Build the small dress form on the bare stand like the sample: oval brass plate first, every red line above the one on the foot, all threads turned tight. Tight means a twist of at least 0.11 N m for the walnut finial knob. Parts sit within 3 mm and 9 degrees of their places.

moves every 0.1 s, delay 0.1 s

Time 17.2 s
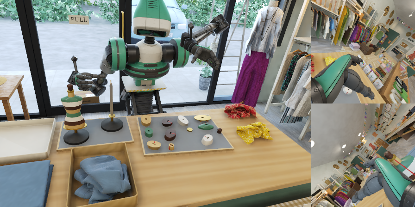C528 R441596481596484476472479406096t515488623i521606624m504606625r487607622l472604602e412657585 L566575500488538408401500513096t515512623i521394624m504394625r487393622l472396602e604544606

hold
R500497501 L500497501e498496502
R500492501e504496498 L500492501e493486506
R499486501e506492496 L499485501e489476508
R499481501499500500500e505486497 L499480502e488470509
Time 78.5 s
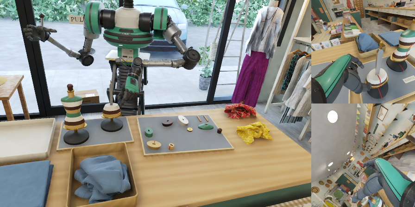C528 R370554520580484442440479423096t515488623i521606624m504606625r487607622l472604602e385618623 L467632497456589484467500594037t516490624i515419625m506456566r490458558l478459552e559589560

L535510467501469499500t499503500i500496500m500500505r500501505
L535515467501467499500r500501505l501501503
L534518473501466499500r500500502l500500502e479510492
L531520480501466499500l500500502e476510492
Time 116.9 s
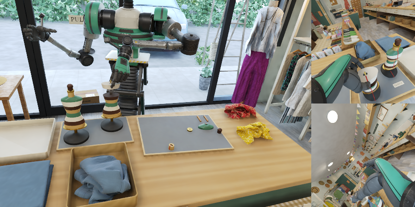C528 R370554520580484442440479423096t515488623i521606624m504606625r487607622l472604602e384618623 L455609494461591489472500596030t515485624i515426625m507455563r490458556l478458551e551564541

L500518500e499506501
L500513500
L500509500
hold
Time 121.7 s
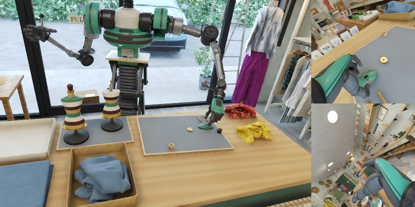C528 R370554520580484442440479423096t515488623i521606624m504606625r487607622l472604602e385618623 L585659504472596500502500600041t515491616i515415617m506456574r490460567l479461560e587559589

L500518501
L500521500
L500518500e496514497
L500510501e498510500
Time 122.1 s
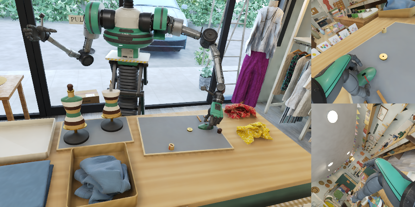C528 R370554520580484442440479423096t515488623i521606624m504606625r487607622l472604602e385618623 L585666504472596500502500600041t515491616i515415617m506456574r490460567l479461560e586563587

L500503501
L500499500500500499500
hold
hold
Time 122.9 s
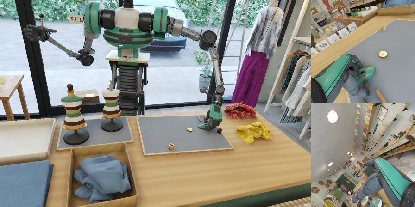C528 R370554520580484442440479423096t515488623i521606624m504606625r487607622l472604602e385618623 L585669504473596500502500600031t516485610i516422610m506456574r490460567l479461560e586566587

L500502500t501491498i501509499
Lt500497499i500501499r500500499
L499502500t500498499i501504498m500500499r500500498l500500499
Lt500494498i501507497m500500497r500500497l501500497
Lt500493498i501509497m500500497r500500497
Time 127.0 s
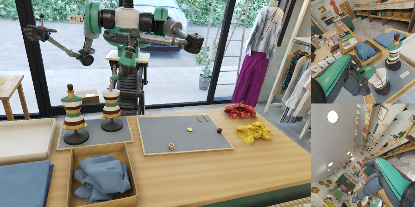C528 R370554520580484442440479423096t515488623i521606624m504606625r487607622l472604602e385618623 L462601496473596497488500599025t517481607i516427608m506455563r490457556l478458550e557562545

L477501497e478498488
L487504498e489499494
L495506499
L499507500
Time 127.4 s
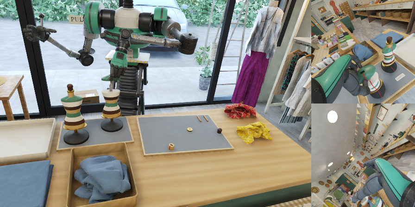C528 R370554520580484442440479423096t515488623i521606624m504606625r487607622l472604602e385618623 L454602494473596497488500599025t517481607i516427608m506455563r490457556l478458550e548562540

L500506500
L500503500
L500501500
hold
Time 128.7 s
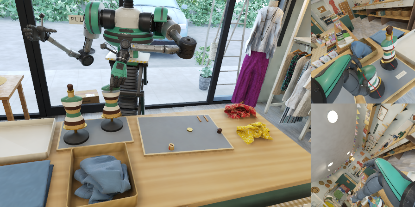C528 R370554520580484442440479423096t515488623i521606624m504606625r487607622l472604602e385618623 L454615494473596496488500599025t516481607i516427608m506455563r490457556l478458550e547569541

L500504500
hold
L501501500
hold
L500501500t499492498i501508498
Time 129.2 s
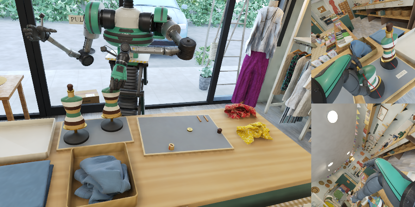C528 R370554520580484442440479423096t515488623i521606624m504606625r487607622l472604602e385618623 L454618495473596496488500599025t517481607i516427608m506455563r490457556l478458550e547570541

Lt500494502i500504504
Lt502503511i498491514m500501503r500500501l500500501
Lt498515517i497476517m500500506r500500502l501501503
Lt497525513i498470509m500501510r500501505
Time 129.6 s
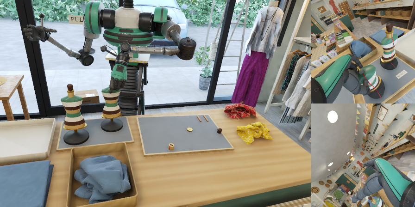C528 R370554520580484442440479423096t515488623i521606624m504606625r487607622l472604602e385618623 L454618495473596496488500599029t518482614i515421619m506456565r490457556l478458551e547570541

Lt499526505i501480501m500501508r500502508l501502507
Lt501517500r500501504l500501503
Lt500508499i501497500r500500502l500501502
Lt499503499m500499503r500500502l500500502
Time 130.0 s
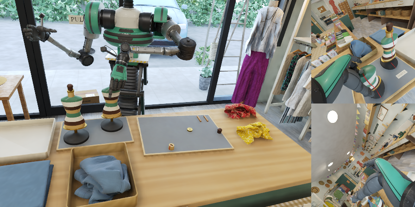C528 R370554520580484442440479423096t515488623i521606624m504606625r487607622l472604602e385618623 L454618495473596496488500599069t516510624i515395624m506457573r490459563l478460557e547570541

hold
L502499500t500497501i500503501m500499502r500501503l501501503
L509495501t500491501i500507501m500500501e509493502
L517490502t500486501i500512501
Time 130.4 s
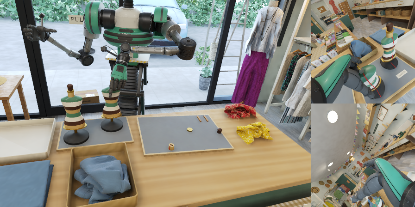C528 R370554520580484442440479423096t515488623i521606624m504606625r487607622l472604602e385618623 L455617495473596496488500599068t515510624i515398625m506456575r490460566l478461559e548570541

L523485502t500488500i500510500
L528485501500498500500t500489500
L534490498500491501500t500494500i500507499
L540498491500483503500t500493500i500503500
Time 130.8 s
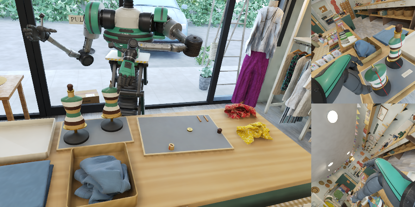C528 R370554520580484442440479423096t515488623i521606624m504606625r487607622l472604602e385618623 L465612495473596495485501599046t515495624i515410626m506457574r490460566l479461560e556566545

L547509482499476504500t500496500i500504500e519500515
L551519475499473504500t500494500i500505500r500500499l500500499
L552526470498473504500t500501500i500499500
L551530469498473503500t500497500i500503500
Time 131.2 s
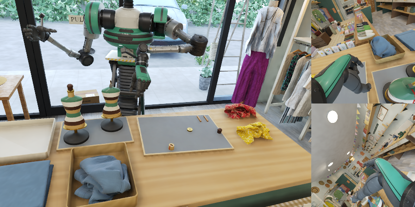C528 R370554520580484442440479423096t515488623i521606624m504606625r487607622l472604602e385618623 L486617487471594484451500587037t515489624i515417626m506457574r490460566l479461559e565566552

L548532469498474503500t500501500i500500499e501510505
L547534468497474503500i500501500r500500501l500500501e497510501
L546535468497474502500e492512498
L544536469497475502500e488514495
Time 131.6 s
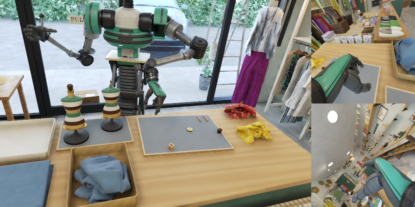C528 R370554520580484442440479423096t515488623i521606624m504606625r487607622l472604602e385618623 L507631473476592470422500562038t515489624i515417625m506457574r490460566l478461560e566571555

L542536469496476502500e484515493
L540537472496478501500e480516491
L534533477497481500500
L526528482498485500500
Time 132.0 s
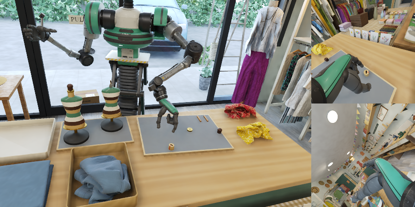C528 R370554520580484442440479423096t515488623i521606624m504606625r487607622l472604602e385618623 L526647460486590459405500532038t515489624i515416626m506457574r490460566l478461560e560577552

L517521488499491500500
L509512493499496500500
L503505498
hold
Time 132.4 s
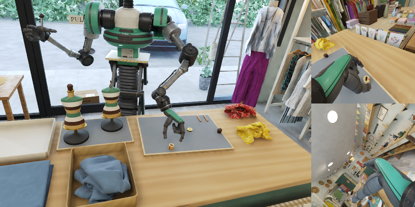C528 R370554520580484442440479423096t515488623i521606624m504606625r487607622l472604602e385618623 L533655455491589456402500520038t515489624i515416626m506457574r490460566l478461560e553581550

L499500500
hold
L499502500t500497500i500503500
L500508500t500496500i500505500
L500514501t500496500
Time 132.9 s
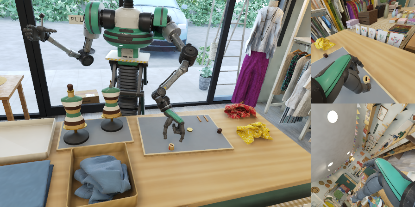C528 R370554520580484442440479423096t515488623i521606624m504606625r487607622l472604602e385618623 L533655455491589456402500521037t515489624i515417626m506457574r490460566l478461560e553582550

L500518501t500496500i500505500
L500518501t500496500i500505500
L499516502i500506500
L500512501t500496500i500506500
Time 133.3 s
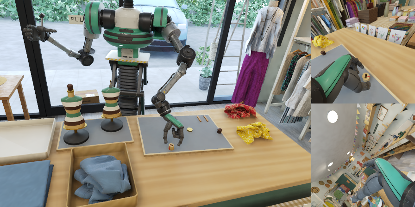C528 R370554520580484442440479423096t515488623i521606624m504606625r487607622l472604602e385618623 L533662455491589456402500521029t515484624i515423626m506457574r490460566l478461560e550585550

Lt500496500i500506500
Lt500496500i500506500
Lt500496500i500506500
Lt500496500i500506500
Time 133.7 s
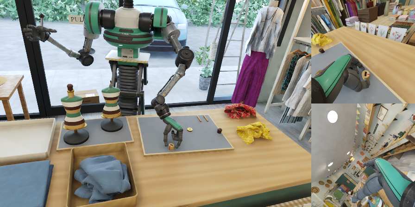C528 R370554520580484442440479423096t515488623i521606624m504606625r487607622l472604602e385618623 L533665456491589456402500521021t515480624i515431626m507457574r490460566l478461560e548586550

Lt500495500i501506500
Lt500495500i501507500
Lt500495500i501507500
Lt500496499i500506498r500500499l501499499
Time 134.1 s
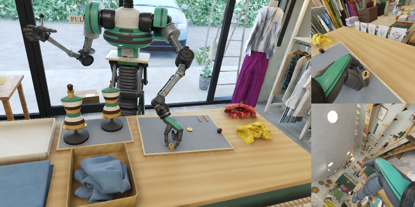C528 R370554520580484442440479423096t515488623i521606624m504606625r487607622l472604602e385618623 L533665456491589456402500521014t515475625i516437626m507457574r490460566l478461560e548586550

L499498500t500490497i501510496m500500497r500500497l501499498
L499490500t501484495i502514494l501500497
L499479500500502500500m500500497r500500497l501500497e513489501
L498471501500509500500t502484496i503514495m500500497r500500497e523484504
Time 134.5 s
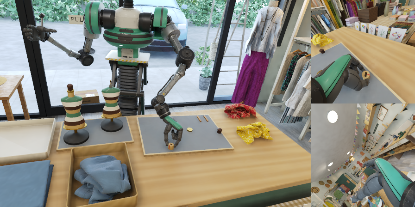C528 R370554520580484442440479423096t515488623i521606624m504606625r487607622l472604602e385618623 L533664456491589456402500521012t515475624i515439625m507456572r490460564l479461558e549585550

L494465503500517500500m500500497r500500497l501500497e530480509
L487456507500524500500i502515495m500500497r500500497e535476514
L480448510500530500500e536472517
L473446512500534501500m500500497r500499497l500500498e533472518
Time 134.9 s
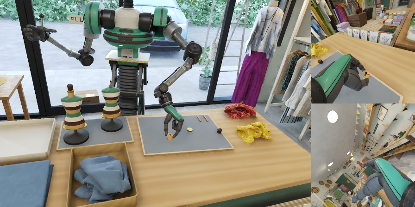C528 R370554520580484442440479423096t515488623i521606624m504606625r487607622l472604602e385618623 L530648457481589459409500542012t515474624i516438625m507456569r490460561l479461555e561577554

L468447514500535501500e527473517
L466450515500535500500
L464453515500535500500m500500497r500499498l500499499
L462457515500536500500
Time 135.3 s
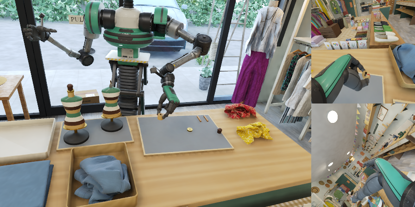C528 R370554520580484442440479423096t515488623i521606624m504606625r487607622l472604602e385618623 L516626464464589473441500581012t515474624i515439625m507456566r490459558l479461553e573566561

L461461515500536501500
L459466516500536501500m500499499r499499499l500499499
L458469516500535500500
L456473516500535500500
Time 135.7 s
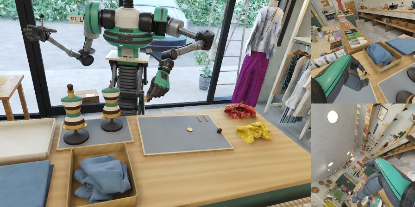C528 R370554520580484442440479423096t515488623i521606624m504606625r487607622l472604602e385618623 L499610471455589495490500599012t515474624i515439625m507456563r490459557l478459552e575559562

L454478517500536501500e484495480
L452483518500535501500
L453486518500533500500
L456489518500529500500
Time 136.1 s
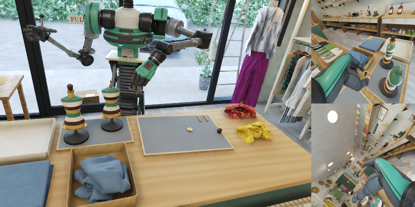C528 R370554520580484442440479423096t515488623i521606624m504606625r487607622l472604602e385618623 L480600479459589518541500591012t515474624i515439625m507455563r490458556l478459551e569557554

L463492516500523501500
L473495512500514500500
L483497508500506500500
L492498504
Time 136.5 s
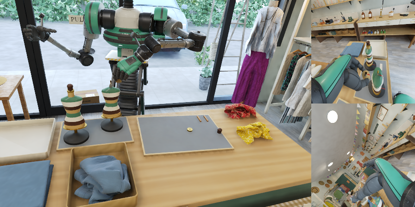C528 R370554520580484442440479423096t515488623i521606624m504606625r487607622l472604602e385618623 L464596486467589531569500572012t515474624i515439625m507455563r490458556l478459551e559559545

hold
hold
hold
L494500504
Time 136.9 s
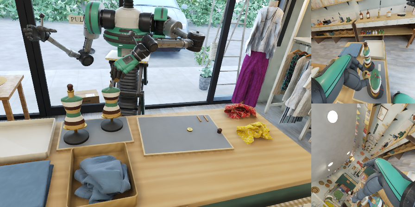C528 R370554520580484442440479423096t515488623i521606624m504606625r487607622l472604602e385618623 L462596487468589531570500571012t515474624i515439625m507455563r490458556l478459551e558559545

L488501509500499500500e498496498
L484501513
L484501514500499500500
L489505510
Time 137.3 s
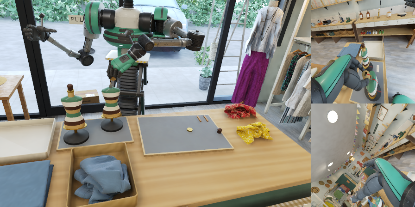C528 R370554520580484442440479423096t515488623i521606624m504606625r487607622l472604602e385618623 L457596491467589531569500572012t515474624i515439625m507455563r490458556l478459551e557558544

L495507504500499500500
L499507501
L500506500
L500504500
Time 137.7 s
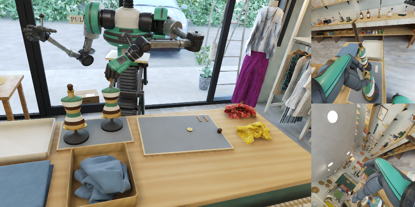C528 R370554520580484442440479423096t515488623i521606624m504606625r487607622l472604602e385618623 L454599493467589531568500573012t515474624i515439625m507455563r490458556l478459551e557559544

hold
hold
hold
L501506500
L501513500
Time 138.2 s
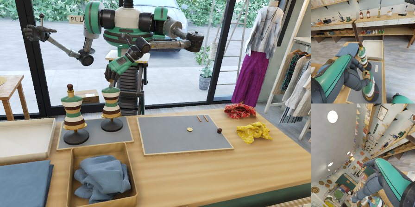C528 R370554520580484442440479423096t515488623i521606624m504606625r487607622l472604602e385618623 L454600493467589531568500573012t515474624i515439625m507455563r490458556l478459551e557560544

L500516500
L499515500
L500513500
L500509500
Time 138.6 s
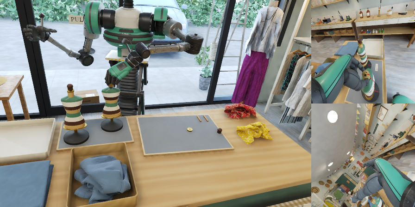C528 R370554520580484442440479423096t515488623i521606624m504606625r487607622l472604602e385618623 L454607493467589531569500573012t515474624i515439625m507455563r490458556l478459551e556562544

L500505500
hold
hold
Lt501487497i502512497r500499500l500499500
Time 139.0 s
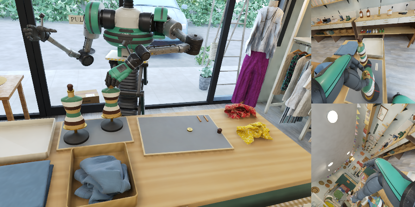C528 R370554520580484442440479423096t515488623i521606624m504606625r487607622l472604602e385618623 L454608493467589531568500573012t516474624i515439625m507455563r490458556l478459551e556563545

Lt500497500i500498501m500500501
Lt500512503i499480503m499499503r500500502l500500501
Lt499529501i498464500m500503506r500501504l501502503
Lt499534499i499469499m500501505r500502508l501502506
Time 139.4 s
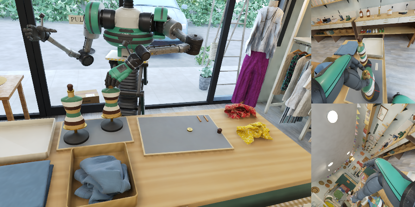C528 R370554520580484442440479423096t515488623i521606624m504606625r487607622l472604602e385618623 L454609493467589531568500573025t516480626i515426628m506455565r490458557l478458552e556563545

Lt500524497i501476496m500501508r500501505l501502507
Lt500513497r500500502
Li501493498r500500502
hold
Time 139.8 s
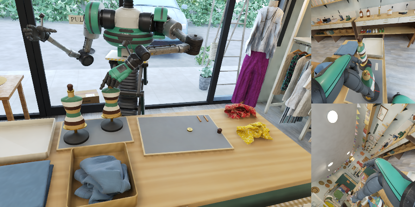C528 R370554520580484442440479423096t515488623i521606624m504606625r487607622l472604602e385618623 L454609493467589531568500573068t515510624i515397625m506457574r490459563l479461559e556564545

Lt500496501i500501500r500501503
L504496496t500489501i500508501
L510492491t500486500i500511501r500500501
L515487486t500487497i500514496
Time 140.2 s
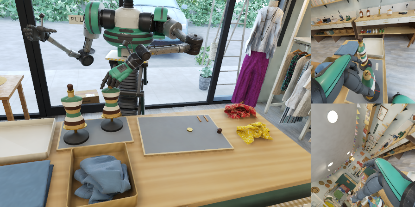C528 R370554520580484442440479423096t515488623i521606624m504606625r487607622l472604602e385618623 L456608492467589531569500573060t515504624i515401625m506457574r490460566l479461559e556563545

L517485484t500492496i500509497
L524488484500498499500t500486501i500515501m500500499r500500498l500500499e508492504
L532495487499495498500t500501500i500501497m500500501r501500500l501500500e515492509
L542505491498493498500t500498499i500501500m500500501r500500501e523496517
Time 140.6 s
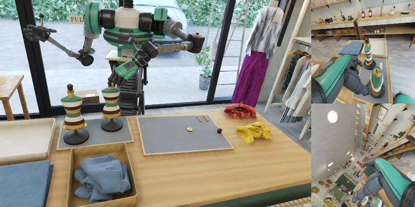C528 R370554520580484442440479423096t515488623i521606624m504606625r487607622l472604602e385618623 L465603485467590530567500574037t515489623i515417624m506457574r490460565l479461559e558561545

L552516497498492498500t501489500i501511497m500500498r500500499l500500499e529502525
L557525501498492497500t500503499i500498498m500499500r499500500l500500501e531502530
L558530504498492497500t500501499i500499500l500500501e529501531
L556532506498492497500t500493499i500506499m500500499r500500499l500500499
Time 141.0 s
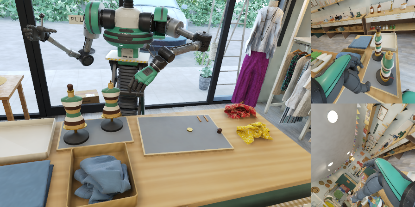C528 R370554520580484442440479423096t515488623i521606624m504606625r487607622l472604602e385618623 L487610484467592523558500582035t516488622i516420621m506456574r490460565l479461559e570561555

L555533507498492497500t499504498i499496498m500501500r500500501l501500500
L555534508498492497500t500501501i500499500r501500500l501500500
L555535508499492497500t501494501i501505499m500500498r500499498l500500498
L554536508499492497500t500504498i500496499m500500501r500499500l500500501
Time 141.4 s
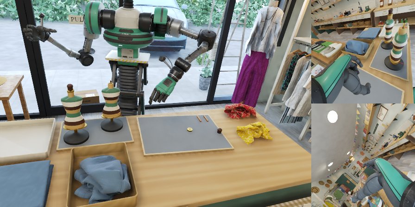C528 R370554520580484442440479423096t515488623i521606624m504606625r487607622l472604602e385618623 L511625488469594516547501588037t515489622i515418621m506457574r490460566l479461559e580561569

L553536508499493497500t500506496r500500501l500500501
L553537509499493497500
L553537509499492497500t498503498
L552538508499492497500
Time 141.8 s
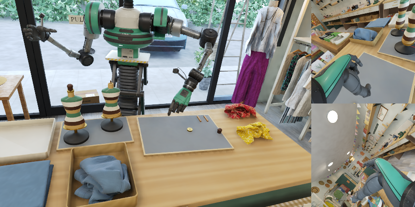C528 R370554520580484442440479423096t515488623i521606624m504606625r487607622l472604602e385618623 L535641492471595512537500593042t515492619i515414619m506457575r490460566l479461560e584561579

L550538508499493497500t499500500
L543534507499494497500
L536530505499495497500t501500500
L525523503499496498500e498506497
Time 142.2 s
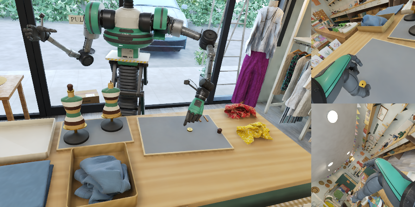C528 R370554520580484442440479423096t515488623i521606624m504606625r487607622l472604602e385618623 L555657495474596508527500596042t514492619i515414619m506457575r490460566l479461560e585564583

L516516501
L509508500
L503504501
hold
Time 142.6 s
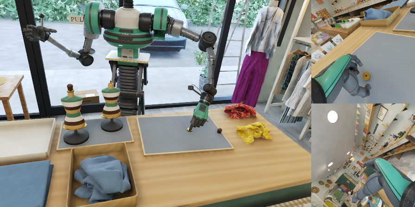C528 R370554520580484442440479423096t515488623i521606624m504606625r487607622l472604602e384618623 L561663496475597506525500597042t515492618i515414619m506457575r490460566l479461560e584567582

hold
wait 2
L500500500t500497495i500504494
L500502500t500495493i500505493
L500504500t500496492i500504492
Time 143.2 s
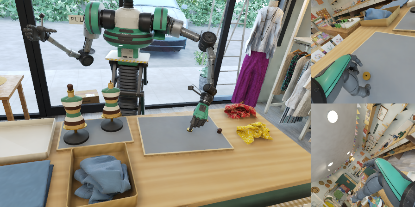C528 R370554520580484442440479423096t515488623i521606624m504606625r487607622l472604602e384618623 L561663495475597506525500597040t515491617i515415618m506457575r490460566l479461560e584567582

L500505500t501496493i501504493
L500505500t501497497i501501499
L500506500t501492500i501507499m500500498r500500499l500500499
L500506500t500498499i500501499m500499500r499500500l500500499
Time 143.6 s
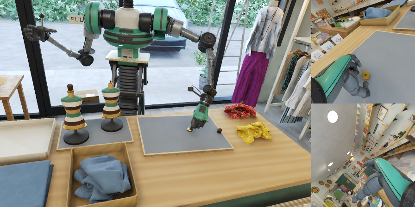C528 R370554520580484442440479423096t515488623i521606624m504606625r487607622l472604602e384618623 L561665495475597506525500597031t516485608i516421609m506457575r490460566l479461560e583568581

L500505500t500493498i501507497m500500498r500500498l500500499
L500505500t500502498i500498499m500500499r500500499
L500505500m500500501r500500501l500500501
L500505500
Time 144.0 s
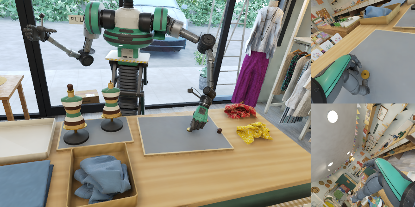C528 R370554520580484442440479423096t515488623i521606624m504606625r487607622l472604602e384618623 L561667495475597506525500597024t516480607i517426607m506457573r490460565l479461559e583570581

L500505500r500500501
L499505500
L500505500
L500505500
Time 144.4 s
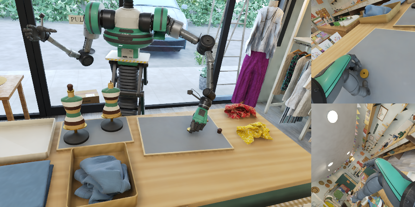C528 R370554520580484442440479423096t515488623i521606624m504606625r487607622l472604602e384618623 L561670495475597506525500597029t516483607i516423608m506456575r490460566l478461560e582571580

L500505500
L500505500
L500500500
hold
